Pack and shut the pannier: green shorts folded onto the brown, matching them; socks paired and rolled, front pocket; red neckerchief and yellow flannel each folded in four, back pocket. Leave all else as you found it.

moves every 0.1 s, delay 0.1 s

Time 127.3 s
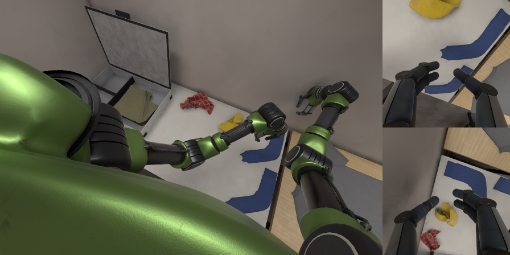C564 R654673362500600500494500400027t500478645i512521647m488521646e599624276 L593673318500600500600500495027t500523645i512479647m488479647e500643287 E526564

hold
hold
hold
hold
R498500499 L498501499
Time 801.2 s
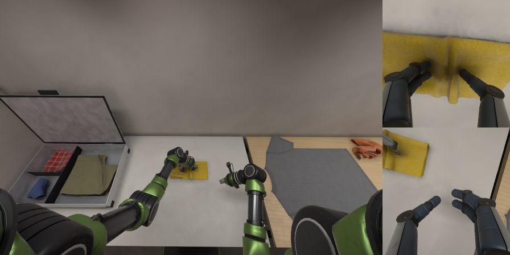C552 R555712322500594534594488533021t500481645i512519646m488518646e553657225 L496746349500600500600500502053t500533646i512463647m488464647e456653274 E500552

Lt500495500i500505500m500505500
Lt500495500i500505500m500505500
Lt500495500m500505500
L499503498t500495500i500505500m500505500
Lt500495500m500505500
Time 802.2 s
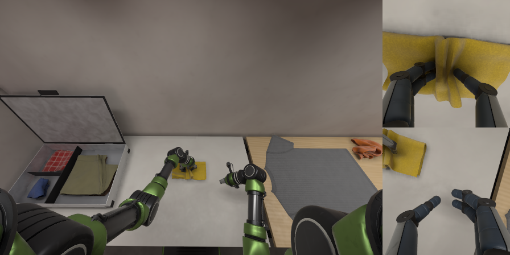C552 R555712322500594534594488533021t500481645i512519646m488518646e553657225 L496746349500600500600500502031t500521646i512472646m488473646e456653274 E500552

L499504497t500494500i500504501m500504501
Lt500494500i500505500m500505500
Lt500494500i500506500m500506500
Lt500499500m500506500
L499504497t500499499i500506500m500506500
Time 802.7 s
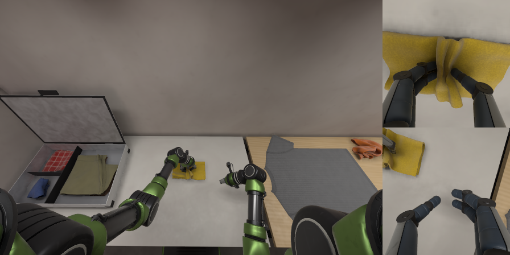C552 R555712322500594534594488533021t500481645i512519646m488518646e553657225 L496746349500600500600500502024t500517646i512475647m488476647e456653274 E500552

L499504497i500506499m500507499
Li500506499m500507499
Li500506500
L500503497t500499500m500506500
Li500505500
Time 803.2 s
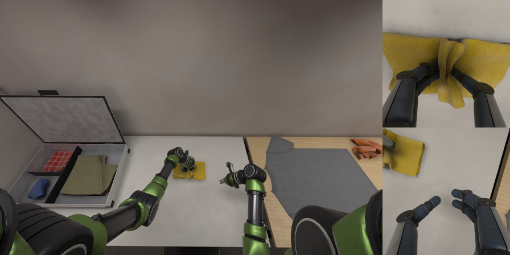C552 R555712322500594534594488533021t500481645i512519646m488518646e553657225 L496746349500600500600500502019t500518646i512480647m488482647e456653274 E500552

Li500506500m500506500
L500504498i500506500m500506500
Li500506499m500507499
Li500502499m500507499
Lt500488496i500509497m500509497
Lt500478490i500517493m500516493
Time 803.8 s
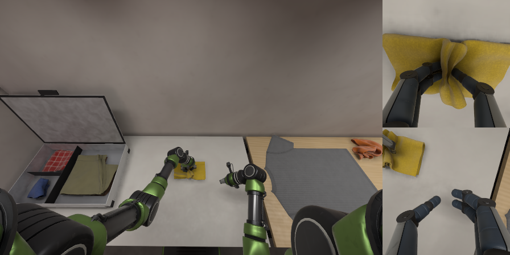C552 R555712322500594534594488533021t500481645i512519646m488518646e553657225 L496746349500600500600500502016t500518646i512484647m488486647e456653274 E500552

Lt500471484i500523490m500522489
Lt500473485
hold
hold
hold
L499504497
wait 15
L499504497
hold
hold
hold
L499502497
L499501497
hold
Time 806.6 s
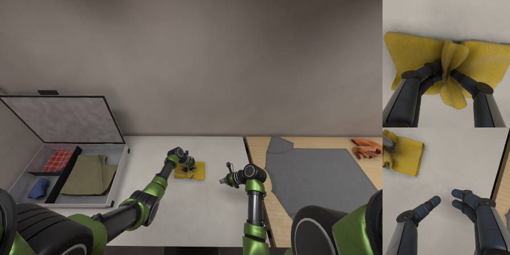C552 R555712322500594534594488533021t500481645i512519646m488518646e553657225 L496746349500600500600500502008t500514644i512489645m488489646e456653274 E500552

L499500498
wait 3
L500501498t500479489i500514494m500516493
Lt500497497i500498499m500499499
Lt500519501i500479502m500479501
Lt500526501i500473501m500474501
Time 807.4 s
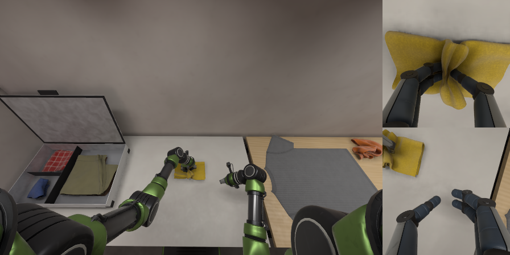C552 R555712322500594534594488533021t500481645i512519646m488518646e553657224 L496746348500600500600500502018t500519644i512483645m488484646e456653273 E500552

Lt500527501i500473501m500472500
Lt500520499i500478499m500477499
Lt500513499i500485499m500483499
Li500490499
Lt500495501i500504501m500504501
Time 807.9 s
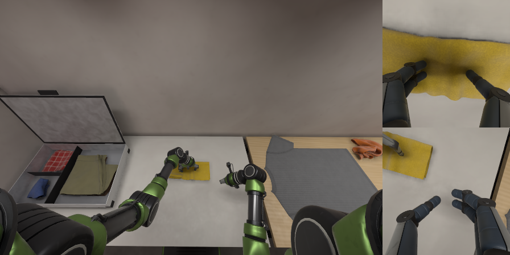C552 R555712322500594534594488533021t500481645i512519646m488518646e553657224 L496746348500600499600500502079t500549644i512452645m488452645e456653273 E500552

Lt500481499i500516500m500516500
Lt500470496i500525498m500525498
Lt500470493i500525496m500525496
Lt500481495i500518497m500518497
Lt500493500i500510500m500510500
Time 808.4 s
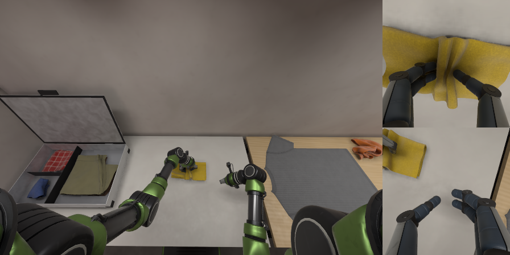C552 R555712322500594534594488533021t500481645i512519646m488518646e553657224 L496746348500600499600500502024t500518640i512477643m488477643e456653273 E500552

Lt500502503i500503501m500503501
Lt500503504i500501502m500501502
Lt500503502
Li500500501m500500501
Lt500502501i500500501m500500501
Li500499501m500499501
Lt500502502
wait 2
L499499499
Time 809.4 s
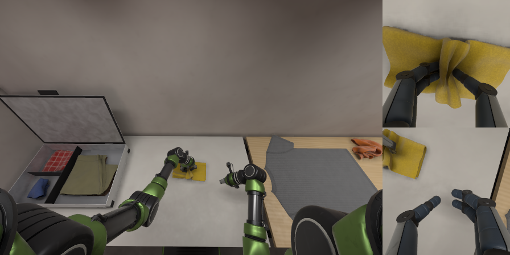C552 R555712322500594534594488533021t500481645i512519646m488518646e553657224 L496746348500600500600500502023t500520645i512481646m488481646e456653273 E500552

Lt500506501i500495501m500495501
Lt500515501i500485501m500485501
Lt500521500i500478501m500478501
Lt500519499i500480500m500480500
Lt500515499i500484499m500484499
Lt500510499i500489499m500488499
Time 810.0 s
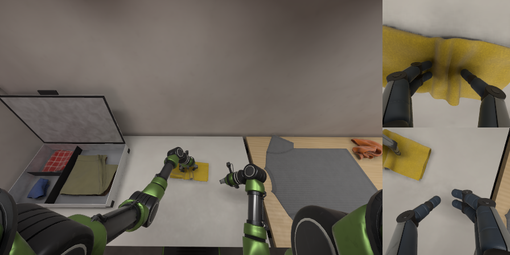C552 R555712322500594534594488533021t500481645i512519646m488518646e553657224 L496746348500600499600500502060t500540646i512462647m488463647e456653273 E500552

Li500492499
Lt500503500i500496500
Lt500495501i500504501m500503501
Lt500486500i500511500m500511500
Lt500479498i500518499m500517499
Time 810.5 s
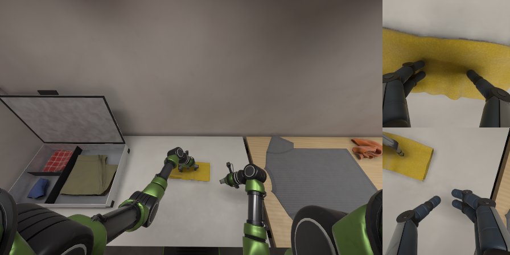C552 R555712322500594534594488533021t500481645i512519646m488518646e553657224 L496746348500600499600500502075t500546645i512454646m488454646e456653273 E500552

Lt500479497i500518499m500518499
Lt500487498i500513499m500513499
Li500509500m500509500
Lt500498501
Lt500500501
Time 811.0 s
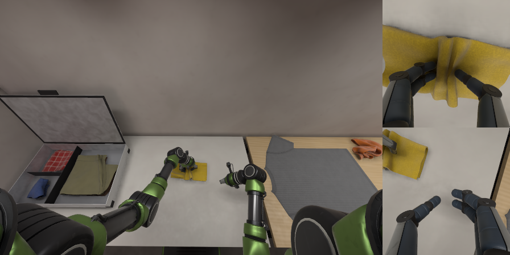C552 R555712322500594534594488533021t500481645i512519646m488518646e553657224 L496746348500600499600500502034t500524643i512473645m488473645e456653273 E500552

Lt500501501
L500498499t500501501i500500501
L500495499t500503501i500498501m500498501
L500490499t500506501i500495501m500495501
L500484499t500507501i500494501m500494501
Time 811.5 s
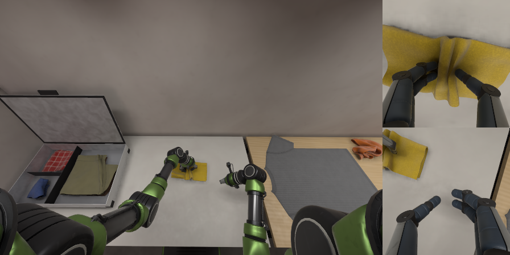C552 R555712322500594534594488533021t500481645i512519646m488518646e553657224 L496745348500600499600500502034t500526645i512474646m488475646e456653273 E500552

L499480499
L499477499
L499478499i500499500
L500484499
hold
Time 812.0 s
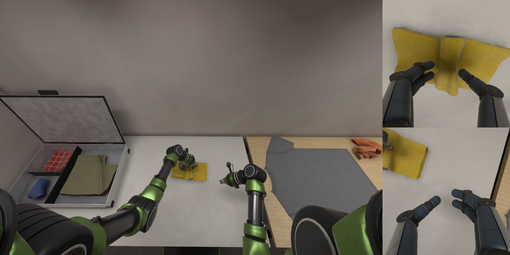C552 R555712322500594534594488533021t500481645i512519646m488518646e553657224 L496737348500600500600500502045t500532645i512469647m488470647e455655270 E500552

hold
hold
R496501502498501500500t500497500i500502500m500503500 L497499500t500498500i500503500m500502500
R491503506497502500500t500495500i500504500m500505500 L495498500t500495500i500506500m500505500
R484505511495504501500 L491497501m500505500
R479507516494506501500 L489496501t500495500i500505500m500505500
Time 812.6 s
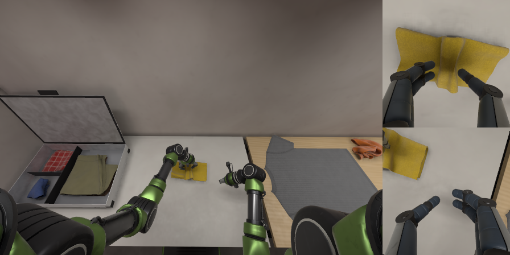C552 R553713323500595532594489532027t500477645i512521646m488521646e554657226 L495736348500600499600500502039t500529645i512473647m488472647e454655269 E500552

R475510519493507502500 L487496502501500500500i500503499m500502499
R472511520492508502500 L486497502t500491497i500508497m500507498
R471513520492508502500 L486498502t500498499i500503499m500502499
R471513520492508502500 L486498502t500494498i500505499m500505499
R472514520492508503500 L486498502t500503501i500497501m500498501
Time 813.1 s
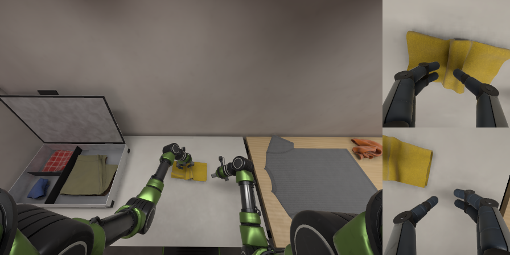C552 R543717331501598522597494523030t500476645i512523646m488523646e557659237 L490735349500600500600500502025t500522644i512480645m488479645e452655268 E500552

R473515519492508503500 L486498502i500497501
R473516518493508502500 L486499502t500503502
R473517518494508501500 L487500501500501501500
R474518517494508501500 L488501501
R474520517494507501500 L488502501
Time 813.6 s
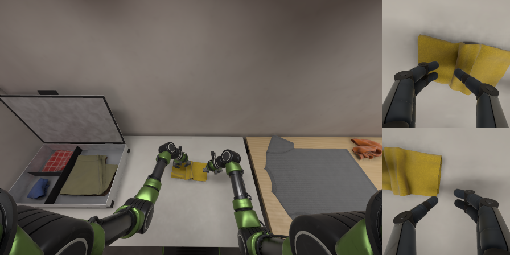C552 R532724338501599511599498512030t500476645i512523646m488523646e556659250 L484734350500600500600500501029t500524646i512478646m488477646e451655268 E500552

R474521516494507501500 L488503502500500500500
R475522516495507501500 L488504501
R477521514495507501500 L489504501
R480519512496506501500 L491504501
R484515509497505501500 L493503500
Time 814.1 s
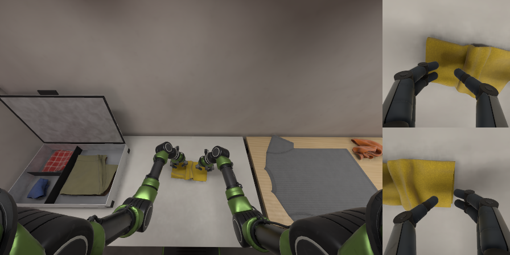C552 R522732344501600503600499503030t500476645i512523646m488523646e554657260 L480736351500600500600500501029t500524646i512477646m488477646e450655268 E500552

R488511506498504500500 L495502500
R493506503
hold
hold
L500500499
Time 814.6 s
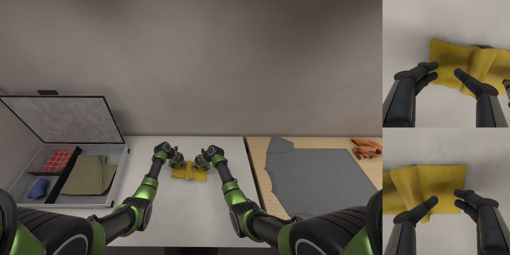C552 R518737347501600500600499497030t500476645i512523646m488523646e552656266 L478737351500600500600500501029t500524646i512477646m488477646e450655269 E500552

hold
hold
R500503499 L500502499500501500500
R500506499500501501500 L500506499500502500500
R500511499500502501500 L500511499500503500500
R500514499500503501500 L500514499500504500500
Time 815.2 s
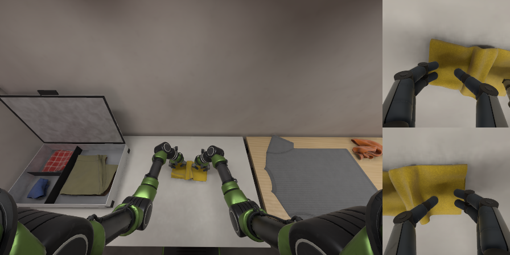C552 R518739347500600500600500497030t500476645i512523646m488523646e552656266 L478739351500600500600500499029t500524646i512477646m488477646e450655270 E500552

R500515499500503500500 L500516499500505500500
R500515499500503500500 L500515499500505500500
R500512499 L500513499500504500500
R500510499501502500500 L500509499500503500500
L500505499
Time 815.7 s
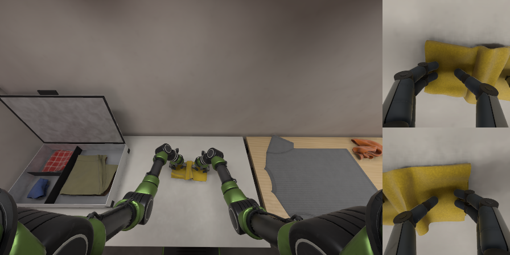C552 R517744347500600499600500493030t500476645i512523646m488523646e552655268 L478744351500600500600500494029t500524646i512477646m488477646e451654273 E500552

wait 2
Rt500500501i500501501
hold
Li500499501m500500501
Lt500501500
Rm500500501
L500500499
